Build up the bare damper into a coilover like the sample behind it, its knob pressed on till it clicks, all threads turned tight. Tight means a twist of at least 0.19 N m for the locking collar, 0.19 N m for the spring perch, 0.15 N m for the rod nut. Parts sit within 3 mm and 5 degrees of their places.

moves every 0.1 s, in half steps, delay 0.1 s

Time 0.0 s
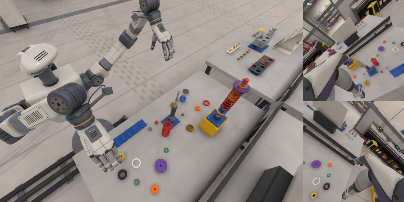C553 R466626291500600500565500424096t515488623i521606624m504606625r487607622l472604602e378619307 L514610412500600500435500576096t515512623i521394624m504394625r487393622l472396602e465624470

hold
B500504503
B500513512
B500527524
B501541535
B502552544
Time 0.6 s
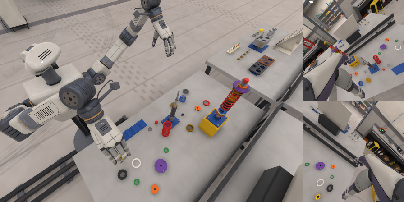C553 R475626299500600501568500427096t515488623i521606624m504606625r487607622l472604602e385619311 L517609422501600501432500573096t515512623i521394624m504394625r487393622l472396602e467624477

B503560552
B506564555
B509565556
B511561553
B512555549
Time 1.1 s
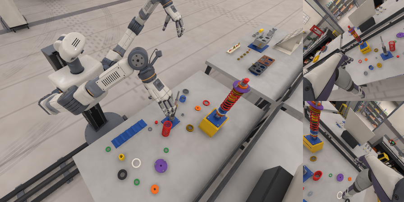C553 R518626345500600500581500441096t515488623i521606624m504606625r487607622l472604602e424619338 L536610474500600500419500559096t515512623i521394624m504394625r487393622l472396602e475625515

B511546542
B510534531
B507521520
hold
hold
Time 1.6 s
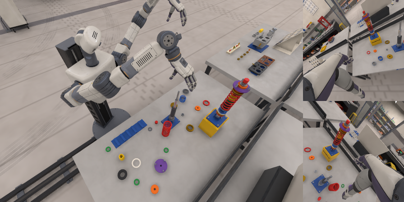C553 R542626375499600499587500451096t515488623i521606624m504606625r487607622l472604602e453619360 L545611505500600499413500549096t515512623i521394624m504394625r487393622l472396602e478625542

hold
hold
hold
hold
hold
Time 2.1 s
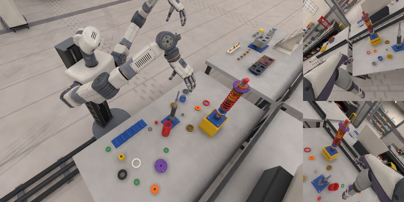C553 R541626374500600500587500451096t515488623i521606624m504606625r487607622l472604602e452619359 L544610504500600500413500549096t515512623i521394624m504394625r487393622l472396602e478624541

hold
hold
hold
hold
Lm500502500
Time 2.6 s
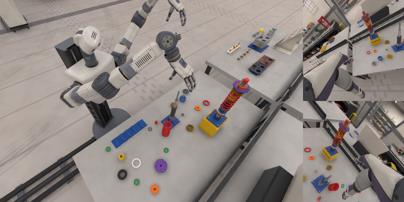C553 R541626374500600500587500451096t515488623i521606624m504606625r487607622l472604602e452619359 L544610504500600500413500549096t515512623i521394624m504394625r487393622l472396602e478624541

Li498500500m500519499r500511501l500502501
Li496500500m500544485r500542494l502524507
Li495500500m502555462r502563467l506554496
Lm502540457r503550448l507561468
Li498500500m502517470l505538455
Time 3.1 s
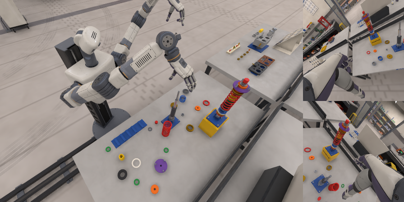C553 R541626374500600500587500451096t515488623i521606624m504606625r487607622l472604602e452619359 L544610504500600500413500549076t515512623i517395624m505448599r488450602l476438605e478624541

Lm501504487l501511465
Lm500501494l500500486
Lm500500495r500499495l501500495
Ll501499497
R503504503504500499500 Lr500500498l501500499
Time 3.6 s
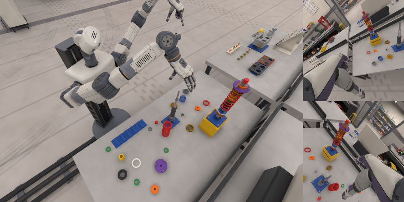C553 R541626374500600500587500451096t515488623i521606624m504606625r487607622l472604602e452619359 L544610504500600500413500549072t515512623i515394624m506456575r490460567l479462561e478624541

R507508506511500496500 Lr500500499l500499499
R512512509518502494500
R516516512526502493500
R518520518535504491500e500514471
R520522523543506491500e498516465
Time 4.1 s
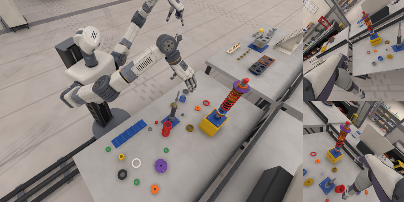C553 R544629377505598517587504450096t515488623i521606624m504606625r487607622l472604602e453621355 L544610504500600500413500549072t515512623i515394624m506456574r490460566l479461560e478624541

R521522527551508491500e497522458
R520520529561510491500e501532451
R520514529571512493500e498536446
R516510528580516497500e494542441
R512502527588520501500e491546439
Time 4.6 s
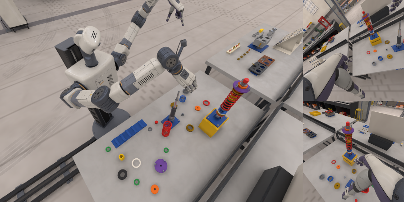C553 R549632385513581558583523450096t515488623i521606624m504606625r487607622l472604602e452627346 L544610504500600500413500549072t515512623i515394624m506456574r490460566l479461560e478624541

R505494522595522507500e488552436
R502484511602524512500e482556433
R498476498612526521500e478562432
R494470480617528528500e474564431
R490470461623526537500e468570432
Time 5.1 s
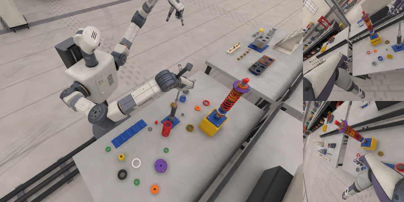C553 R550626390526513596570566472096t515488623i521606624m504606625r487607622l472604602e449639331 L544610504500600500413500549072t515512623i515394624m506456574r490460566l479461560e478624541

R488470442625524544500e461572434
R486478423630522551500e456574437
R486488405633520558500e448574439
R485502390636516563500e445574445
R482518379637512565500e438572447
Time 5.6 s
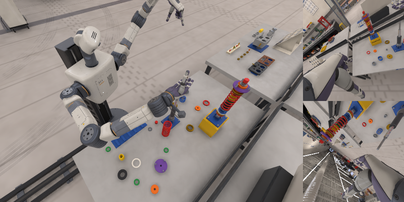C553 R549618371556440557537580548096t515488623i521606624m504606625r487607622l472604602e439656315 L544610504500600500413500549072t515512623i515394624m506456574r490460566l479461560e478625541

R478538374639510565500
R477556374639508565500
R471578379639504565500
R466592386637504565500
R459606399634504562500
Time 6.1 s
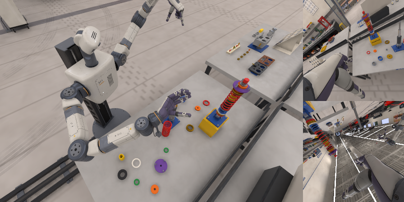C553 R544631338590461483518498598096t515488623i521606624m504606625r487607622l472604602e423672303 L544610504500600500413500549072t515512623i515394624m506456574r490460566l479461560e478625541

R452616412634506560500
R447624425631510555500e418540482
R441628434627514555500e419534486
R437628443622518551500e422528491
R431628452618522551500e424520493
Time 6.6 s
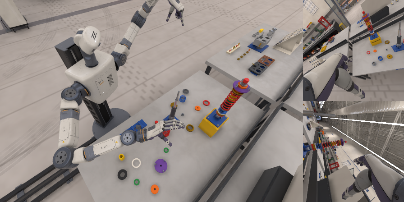C553 R532663318589537474545424546096t515488623i521606624m504606625r487607622l472604602e403683298 L544610504500600500413500549072t515512623i515394624m506456574r490460566l479461560e478625541

R427626457612528549500e428510494
R427620461604532548500
R431606462591534543500
R434594465582534538500
R439582470570532536500
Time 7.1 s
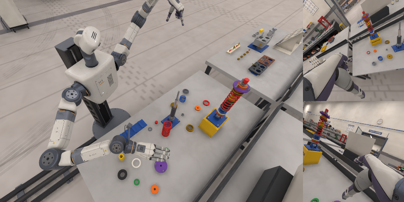C553 R511696308561578512575447459096t515488623i521606624m504606625r487607622l472604602e383686297 L544610504500600500413500549072t515512623i515394624m506456574r490460566l479461560e478624541

R441572479561530532500
R446560486551528530500
R451552491543524526500
R461540493536520520500
R468532495527516516500
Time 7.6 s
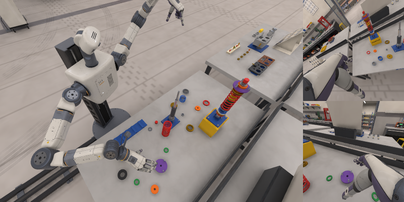C553 R498710306548581535569489429096t515488623i521606624m504606625r487607622l472604602e375685297 L544610504500600500413500549072t515512623i515394624m506456574r490460566l479461560e478625541

R476520499518512512500
R485512501510506508500
R494504501505502503500
hold
R500500498
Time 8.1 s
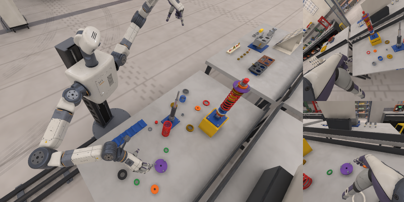C553 R495713306546580540566500424096t515488623i521606624m504606625r487607622l472604602e374684297 L544610504500600500413500549072t515512623i515394624m506456574r490460566l479461560e478625541

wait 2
Rm500499500
Ri498500500m500488501r500494501l500499501
Ri496500500m500457488r500467498l502482507
Ri495500500m501442464r502439474l505451500
Rm502457455r502446453l507438474
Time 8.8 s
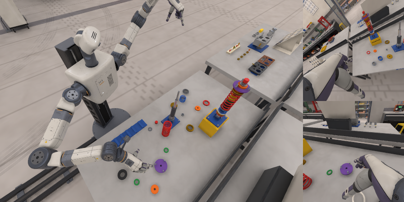C553 R495713306546580540566500425087t515488623i518605624m504575620r487583622l473592607e374684297 L544610504500600500413500549072t515512623i515394624m506456574r490460566l479461560e478624541

Ri498500500m502481466r504471452l505458454
Rm501496486r502495473l504485462
Rm500498493r500499489
Rm500500495r500500495l501501494
R500496500r500500498l500501496 L500496500
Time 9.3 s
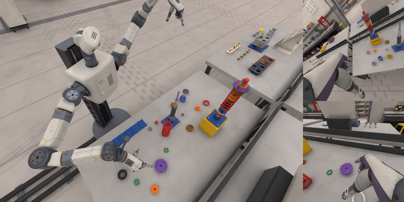C553 R495713306546580540566500425072t515488623i515605624m506543576r490540568l479538563e374684297 L544610504500600500413500549072t515512623i515394624m506456574r490460566l479461560e478624541

R500484500m500500499r500500498e502490502 L500484500e500484500
R500466500e502472502 L500466500e500466500
R500452500e502458500 L500452500e500452500
R500446500e500452500 L500446502e498448498
R500450500e500452500 L500450500e500452498
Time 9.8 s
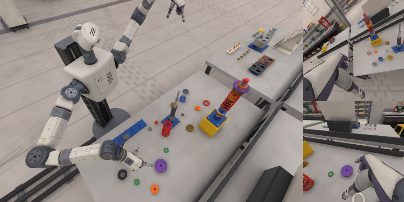C553 R495705306546580540566500425072t515488623i515606624m506543574r490540566l479539560e374677298 L544602504500600500413500549072t515512623i515394624m506456574r490460566l479461560e478616541

R500462500e500454500 L500462500e501462504
R500482500 L500482500e501480506
hold
hold
R500498500
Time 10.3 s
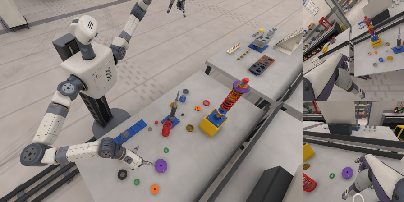C553 R495700306545580540566500425072t515488623i515606624m506543574r490540566l479539560e374671298 L544597504500600500413500549072t515512623i515394624m506456574r490460566l479461560e478611542

hold
hold
B500500496
B500500483
B501501465
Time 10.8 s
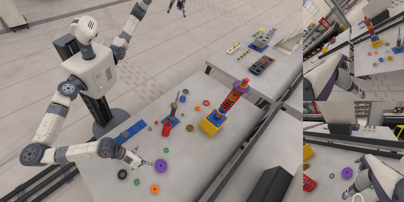C553 R492700304546580539564500423072t515488623i515606624m506543574r490540566l479539560e371671298 L545597501500600500414500550072t515512623i515394624m506456574r490460566l479461560e480611540

B501501451
B500502446
B500501454
B501501471
L502500502
